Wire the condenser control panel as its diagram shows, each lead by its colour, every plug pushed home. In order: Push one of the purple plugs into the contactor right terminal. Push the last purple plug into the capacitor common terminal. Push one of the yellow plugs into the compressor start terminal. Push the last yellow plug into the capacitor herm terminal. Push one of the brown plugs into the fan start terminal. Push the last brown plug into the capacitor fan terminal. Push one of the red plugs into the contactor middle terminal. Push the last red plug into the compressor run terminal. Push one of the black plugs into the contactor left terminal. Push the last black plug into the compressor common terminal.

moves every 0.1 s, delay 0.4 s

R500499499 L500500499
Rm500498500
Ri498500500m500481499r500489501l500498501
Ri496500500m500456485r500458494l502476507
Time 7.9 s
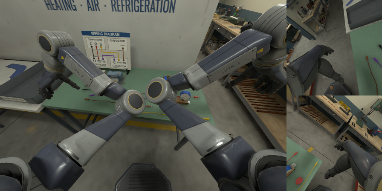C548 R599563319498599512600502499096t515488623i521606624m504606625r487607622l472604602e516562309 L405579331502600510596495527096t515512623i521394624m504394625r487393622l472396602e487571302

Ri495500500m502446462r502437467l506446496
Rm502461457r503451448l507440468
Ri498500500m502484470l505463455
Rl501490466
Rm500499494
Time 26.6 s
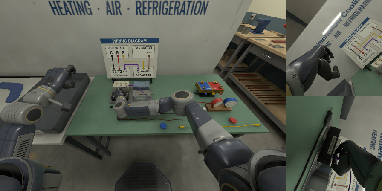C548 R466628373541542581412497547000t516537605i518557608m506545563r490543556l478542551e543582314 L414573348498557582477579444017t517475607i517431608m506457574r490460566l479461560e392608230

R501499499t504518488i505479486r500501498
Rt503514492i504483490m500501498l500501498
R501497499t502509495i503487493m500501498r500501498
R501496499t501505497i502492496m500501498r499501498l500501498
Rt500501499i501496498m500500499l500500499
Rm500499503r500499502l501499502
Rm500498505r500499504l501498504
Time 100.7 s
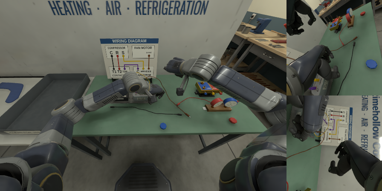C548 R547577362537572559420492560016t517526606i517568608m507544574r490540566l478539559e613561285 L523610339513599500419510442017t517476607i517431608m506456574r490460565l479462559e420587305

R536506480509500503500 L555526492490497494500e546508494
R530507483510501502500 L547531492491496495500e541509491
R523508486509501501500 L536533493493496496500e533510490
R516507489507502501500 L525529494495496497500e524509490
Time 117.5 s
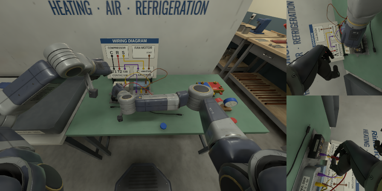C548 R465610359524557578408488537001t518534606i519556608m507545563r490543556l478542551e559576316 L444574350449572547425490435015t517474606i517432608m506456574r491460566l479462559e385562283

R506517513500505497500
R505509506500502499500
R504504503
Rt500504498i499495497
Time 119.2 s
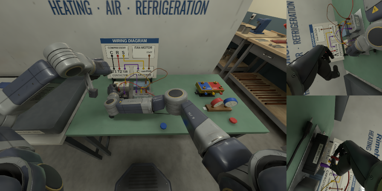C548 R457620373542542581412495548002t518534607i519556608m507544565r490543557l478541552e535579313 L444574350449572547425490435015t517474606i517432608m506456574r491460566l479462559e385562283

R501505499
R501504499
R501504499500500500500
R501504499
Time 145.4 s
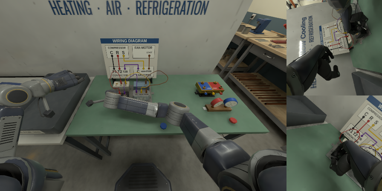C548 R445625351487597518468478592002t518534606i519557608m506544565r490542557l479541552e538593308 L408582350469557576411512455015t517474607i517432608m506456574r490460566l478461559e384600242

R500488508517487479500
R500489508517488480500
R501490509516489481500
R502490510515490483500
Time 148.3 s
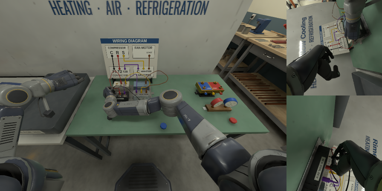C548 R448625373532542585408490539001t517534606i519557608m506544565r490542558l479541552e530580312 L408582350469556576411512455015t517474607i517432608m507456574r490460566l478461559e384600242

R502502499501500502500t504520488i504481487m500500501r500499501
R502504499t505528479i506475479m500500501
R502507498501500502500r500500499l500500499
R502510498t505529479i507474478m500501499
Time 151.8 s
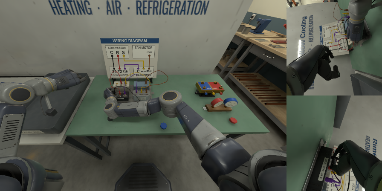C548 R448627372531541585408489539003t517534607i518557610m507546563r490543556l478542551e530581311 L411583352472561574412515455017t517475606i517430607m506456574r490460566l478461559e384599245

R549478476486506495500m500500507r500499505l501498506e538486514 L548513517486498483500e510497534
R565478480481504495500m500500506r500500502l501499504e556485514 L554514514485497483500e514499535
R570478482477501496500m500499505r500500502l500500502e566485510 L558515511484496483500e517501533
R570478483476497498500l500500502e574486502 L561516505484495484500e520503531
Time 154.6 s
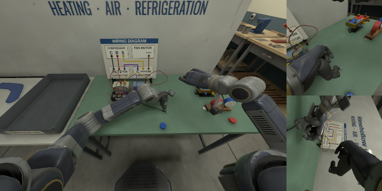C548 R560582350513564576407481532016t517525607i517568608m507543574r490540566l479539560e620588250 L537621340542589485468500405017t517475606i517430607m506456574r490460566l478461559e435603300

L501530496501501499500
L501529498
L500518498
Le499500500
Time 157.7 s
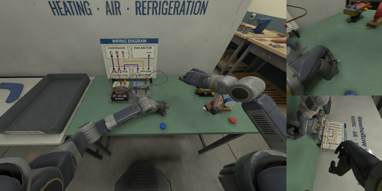C548 R560582350513564575407481532016t517525607i517568608m507543574r490540566l479539560e620588251 L537642339542589484464500407001t518466606i519444607m507456571r490460563l479461556e434612292

L463476509513521502500i500504498l500499499e466487500
L457478510515519503500t500496498l500499499e464489494
R499499499 L454480510517517503500t501495497i501505498m500499499r499499499l500499499e464490490
L454481510519517503500t500497498i500503498
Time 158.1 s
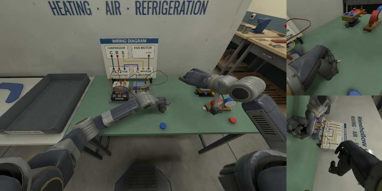C548 R560582350513564576407481532016t517525607i517568608m507543574r490540566l479539560e620588251 L534631340540591485457504410001t518466606i519444608m507456567r490460559l479461554e431607296

L454481510520516504500i501504498r500499499
L454482510521514504500r500499500
L453482510521512505500t500496498
L453482510521511505500t500497498r500499499e475495478
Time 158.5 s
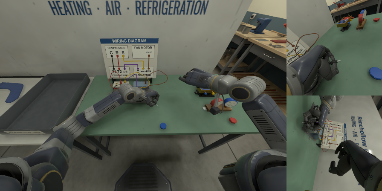C548 R560582350513564575407481532016t517525607i517568608m507543574r490540566l479539560e620588250 L519622344533594494435518426001t518466607i519444608m507456565r491459558l479459552e415602293

L454482510522511506500r500499500e478495478
L454482510522510506500l500500501e482498479
L454483510521510507500m500501501
L454484512520509507500
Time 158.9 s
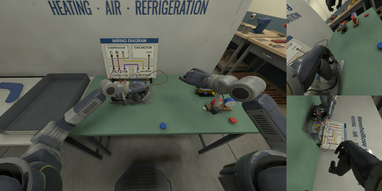C548 R560582350513564575407481532016t517525607i517568608m507543574r490540566l479539560e620587251 L496613350528594520418534454002t518466606i519444608m507455564r490458558l479459552e402601284

L456487516519509507500
L460492521519508508500
L466499530518507508500e502498505
L470505538517507508500e505496513
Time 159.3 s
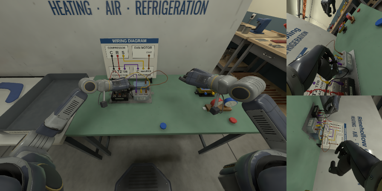C548 R560582350513564576407481532016t517525607i517568608m507543574r490540566l479539560e620588251 L478606356526587543411538477002t518466606i519444608m507455564r490457558l478459552e393600274

L474509542516507507500e509496519
L477512543515506507500e513497522
L483516539515506506500e515498522
L489519534515507504500
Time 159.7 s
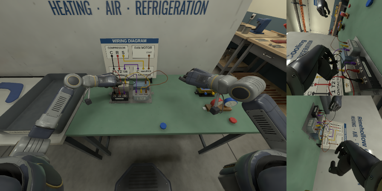C548 R560582350513564576407481532016t517525607i517568608m507543574r490540566l479539560e620588251 L457601368523572565405530501001t518466606i519444608m507456565r490457558l478459552e392600272

L496522526516507503500
L502524518515507502500
L503517510509505501500
L502508505
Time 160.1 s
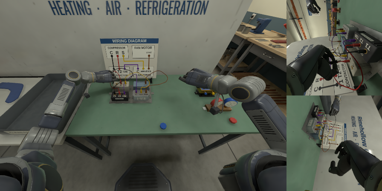C548 R560582350513564575407481533016t517525607i517568608m507543574r490540566l479539560e620588250 L447606387525558578403519517001t518466606i519444608m507456565r490457558l478459552e398599281

L500503501501500501500
L500500499
hold
hold
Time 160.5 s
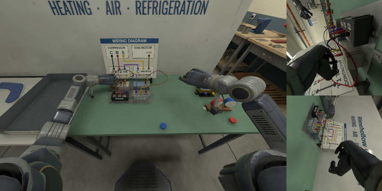C548 R560582350513564575407481533016t517525607i517568608m507543574r490540566l479539560e620588250 L447615396532542585405512530001t518466606i519444608m507456565r490457558l478459552e405601287

L500502499500499499500
L501504500500499498500
L501504500500499498500
L500503499
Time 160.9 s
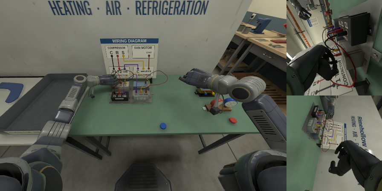C548 R560582350513564576407481532016t517525607i517568608m507543574r490540566l479539560e620588250 L447616397532542585405511530001t518466606i519444608m507456565r490457558l478459552e406601287

L500503499
L500504499
L500505499
L499504499
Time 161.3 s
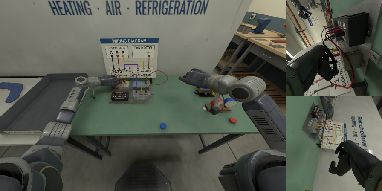C548 R560582350513564575407481532016t517525607i517568608m507543574r490540566l479539560e620588250 L448618397531541585405514528001t518466606i519444608m507456565r490457558l478459552e407602287

hold
L500502499t501496498i501505498
L500502499t501495498i501506498m500499499r500500499l500500499
Lt501494497i501507497m500499498
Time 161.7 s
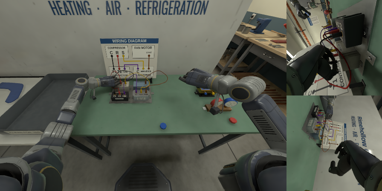C548 R560582350513564575407481532016t517525607i517568608m507543574r490540566l479539560e620588250 L448620397531541585405514528001t517466606i519444608m507456565r490457558l478459552e407603287

Lt501491496i501510495m500500499
L499503499499500499500t502482489i503517488m500500501r500500501l501500501
L499505499499500498500t504473481i506525480
L499507499499500498500t505471479i506526479m499500500r500500499l501500500
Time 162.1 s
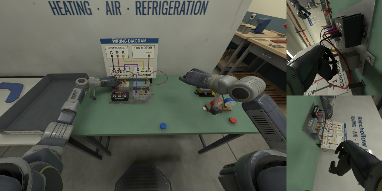C548 R560582350513564576407481532016t517525607i517568608m507543574r490540566l479539560e620588251 L448620397531541586405514528001t517466606i519444608m507455565r490457557l478459552e408603287

L499510499499500498500i506526478m500500499l500500499
L499513498499500498500m500500498
L499514498i507527477
L499516499499500499500r499499499
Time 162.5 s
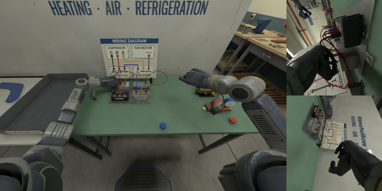C548 R560582350513564576407481532016t517525607i517568608m507543574r490540566l479539560e620588251 L447620397532541585405516528000t517465606i519444608m507455565r490457558l479459552e408603287

L498517499
L498516498
L498511498499500500500
L499505498499500502500e496498499
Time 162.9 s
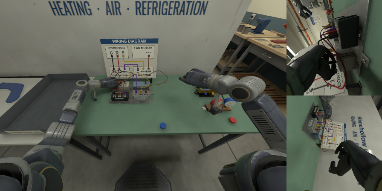C548 R560582350513564576407481532016t517525607i517568608m507543574r490540566l479539560e620588251 L447622398533540585406518528000t514463606i518443608m506455563r490457557l478459551e409604288

L501499498500500505500
L501498498
hold
Lt507476482i506525480l500499499
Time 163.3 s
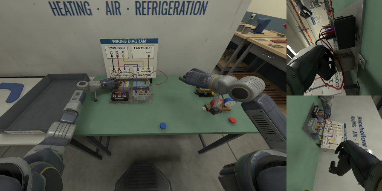C548 R560582350513564576407481532016t517525607i517568608m507543574r490540566l479539560e620588251 L447624398534540585406519528000t513463605i518443608m506455563r490457556l478459551e410604289

L500499498t507478484i506523483
Li506524482
Lt506481487i505520486
L499500499t505485491i504517490m500499499r500499499
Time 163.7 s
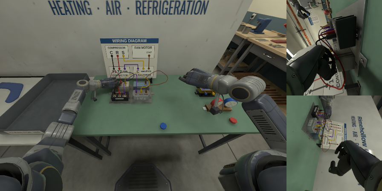C548 R560582350513564575407481532016t517525607i517568608m507543574r490540566l479539560e620588250 L448623397532541585405515528000t514463606i519444608m506455563r490457556l478459551e408603287

Lt504489494i502513493m500499498r500499498l500500499
L499499499t504494497i502508496
L499498500t503494497i501507496
L499498499t502495498i499506497m500500501r500500501l501500501
L499498499t501496498i499505498
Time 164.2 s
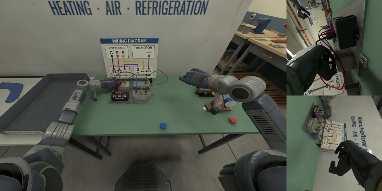C548 R560582350513564576407481532016t517525607i517568608m507543574r490540566l479539560e620588250 L448623397532541585405516528000t514464606i519444608m506455562r490456555l478458550e408603287

Lt501497498i499504498m500501502r500501502l501501502
Li500504498m500501503r500501502l501501502
L499497500t502498499m500501503r500501503l501501502
Lt501498499i500503498r500501501
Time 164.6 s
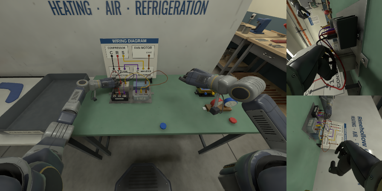C548 R560582350513564575407481532016t517525607i517568608m507543574r490540566l479539560e620588250 L448623397532541585405515528001t515465606i519444609m506454562r490456555l478458550e408603287

L498497498t500499500i500501500m500500499r500500499l500500499
L497497495t500501500i500499500
L496496489t500502500i500498500
L494495483t500504500i500497499
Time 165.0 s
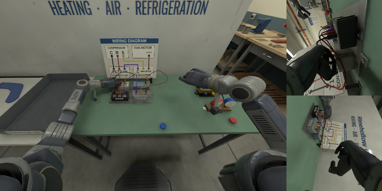C548 R560582350513564575407481532016t517525607i517568608m507543574r490540566l479539560e620588250 L448623397532541585405515528001t516466606i518443609m506456565r490457558l479459552e408603287

L492490477t500505500i500496499
L490482473500500500500t500508500i499489499m500501505r500502503l500501501
L483465471499497500500t501505500i499489499m500500506r500502506l501502505e481501476
L477452471498494501500i498491499m500500506r500501506l500501504e475493476
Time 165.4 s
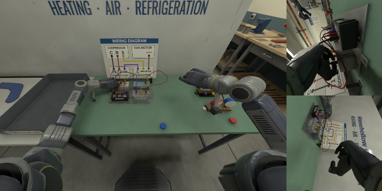C548 R560582350513564575407481532016t517525607i517568608m507543574r490540566l479539560e620588250 L446621394532541585405515528004t516467606i518441609m507456564r490457557l478459551e407604285

L476451470497491503500t501500500i499498500m500500506r500500504
L480458469495489504500i500502500r500501503l500500502
L484465470495488504500i500504500r500500502
L486471472495487505500r500500502
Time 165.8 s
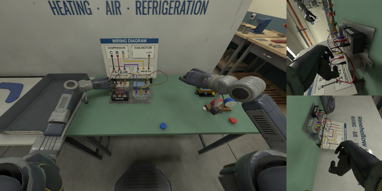C548 R560582350513564575407481532016t517525607i517568608m507543574r490540566l479539560e620588250 L440610383528542586404515524016t516475606i517430608m507456569r490459561l479461554e401607274

L489476474495487505500i500501500m500500501l501500502e482485481
L492480475496487504500
L494485479497488504500l500500502
L496490484497491503500
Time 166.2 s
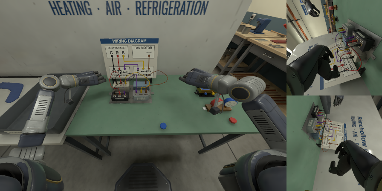C548 R560582350513564576407481532016t517525607i517568608m507543574r490540566l479539560e620588251 L430593370510549587401510506016t517474606i517431607m506456574r490460565l478461557e391604264

L498494492498495501500
L499498497
hold
hold
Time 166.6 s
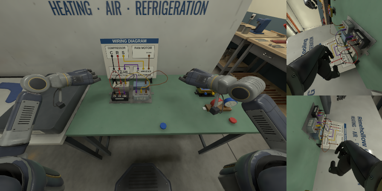C548 R560582350513564576407481532016t517525607i517568608m507543574r490540566l479539560e620588251 L426585360490554584401503487015t517474606i517432607m506456574r490460566l478461559e385598256

L500499499
hold
hold
hold
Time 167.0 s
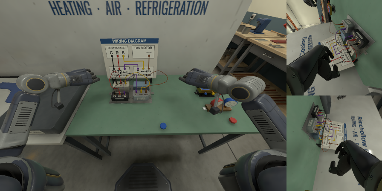C548 R560582350513564575407481532016t517525607i517568608m507543574r490540566l479539560e620588251 L425584359488555583401502484015t517474606i517432607m506456574r490460566l478461559e384597255

hold
hold
hold
hold
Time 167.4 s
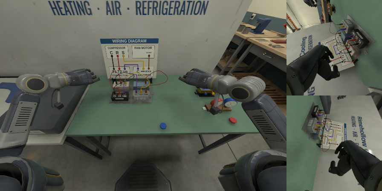C548 R560582350513564575407481532016t517525607i517568608m507543574r490540566l479539560e620588251 L425584359488555583401502484015t517474606i517432607m506456574r490460566l478461559e384597255

hold
hold
hold
hold
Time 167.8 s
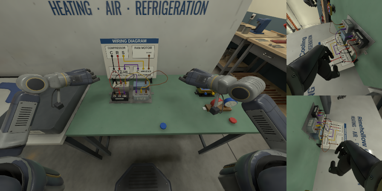C548 R560582350513564575407481532016t517525607i517568608m507543574r490540566l479539560e620588251 L425584359488555583401502484015t517474606i517432607m506456574r490460566l478461559e384597255

done
